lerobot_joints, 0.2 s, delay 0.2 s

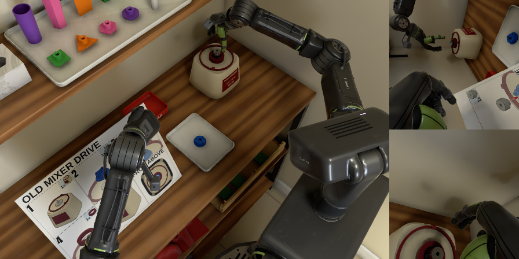R joints 83 58 -65 83 55 -83 48, 592 -425 211, 1 1 -100, 88 -47 1, 77, tips 15 1 125, 24 92 126, 6 93 125, -10 40 66, -22 39 60. L joints 82 40 -55 110 81 -67 -43, 516 62 305, 69 -8 -72, 11 99 0, 31, tips 15 -15 124, 15 -78 126, 6 -44 74, -10 -40 66, -21 -39 60. Torso joints 436. Base. Camera 65 410 1144, 33 -44 -84, -79 -61 1
{"right_j1.pos": 82.8, "right_j2.pos": 57.9, "right_j3.pos": -65.2, "right_j4.pos": 82.5, "right_j5.pos": 55.3, "right_j6.pos": -82.9, "right_j7.pos": 48.4, "right_grip.pos": 80, "right_thumb_x.pos": 15.1, "right_thumb_y.pos": 0.9, "right_thumb_z.pos": 124.7, "right_index_x.pos": 23.7, "right_index_y.pos": 92.3, "right_index_z.pos": 125.6, "right_middle_x.pos": 6.0, "right_middle_y.pos": 92.9, "right_middle_z.pos": 125.3, "right_ring_x.pos": -10.0, "right_ring_y.pos": 39.9, "right_ring_z.pos": 65.9, "right_little_x.pos": -21.6, "right_little_y.pos": 39.0, "right_little_z.pos": 60.0, "left_j1.pos": 81.9, "left_j2.pos": 39.8, "left_j3.pos": -55.0, "left_j4.pos": 109.7, "left_j5.pos": 80.7, "left_j6.pos": -66.8, "left_j7.pos": -43.3, "left_grip.pos": 32, "left_thumb_x.pos": 15.1, "left_thumb_y.pos": -15.1, "left_thumb_z.pos": 124.4, "left_index_x.pos": 15.1, "left_index_y.pos": -78.5, "left_index_z.pos": 125.5, "left_middle_x.pos": 6.2, "left_middle_y.pos": -43.7, "left_middle_z.pos": 74.2, "left_ring_x.pos": -9.6, "left_ring_y.pos": -40.4, "left_ring_z.pos": 66.3, "left_little_x.pos": -21.3, "left_little_y.pos": -39.0, "left_little_z.pos": 59.5, "t1.pos": 435.6, "forward.pos": 0.0, "left.pos": 0.0, "turn_left.pos": 0.0}

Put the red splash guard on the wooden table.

{"right_j1.pos": 79.3, "right_j2.pos": 59.0, "right_j3.pos": -65.5, "right_j4.pos": 84.2, "right_j5.pos": 54.2, "right_j6.pos": -80.0, "right_j7.pos": 50.4, "right_grip.pos": 80, "right_thumb_x.pos": 15.2, "right_thumb_y.pos": 0.7, "right_thumb_z.pos": 124.8, "right_index_x.pos": 23.7, "right_index_y.pos": 92.4, "right_index_z.pos": 125.6, "right_middle_x.pos": 6.0, "right_middle_y.pos": 93.0, "right_middle_z.pos": 125.3, "right_ring_x.pos": -10.3, "right_ring_y.pos": 40.2, "right_ring_z.pos": 66.1, "right_little_x.pos": -21.3, "right_little_y.pos": 39.0, "right_little_z.pos": 60.1, "left_j1.pos": 81.9, "left_j2.pos": 39.7, "left_j3.pos": -55.1, "left_j4.pos": 109.7, "left_j5.pos": 80.6, "left_j6.pos": -66.8, "left_j7.pos": -43.3, "left_grip.pos": 32, "left_thumb_x.pos": 15.3, "left_thumb_y.pos": -15.7, "left_thumb_z.pos": 124.3, "left_index_x.pos": 15.1, "left_index_y.pos": -78.6, "left_index_z.pos": 125.5, "left_middle_x.pos": 6.5, "left_middle_y.pos": -43.7, "left_middle_z.pos": 74.5, "left_ring_x.pos": -9.7, "left_ring_y.pos": -40.7, "left_ring_z.pos": 66.4, "left_little_x.pos": -21.1, "left_little_y.pos": -39.0, "left_little_z.pos": 59.7, "t1.pos": 435.6, "forward.pos": -0.3, "left.pos": 0.3, "turn_left.pos": 0.0}
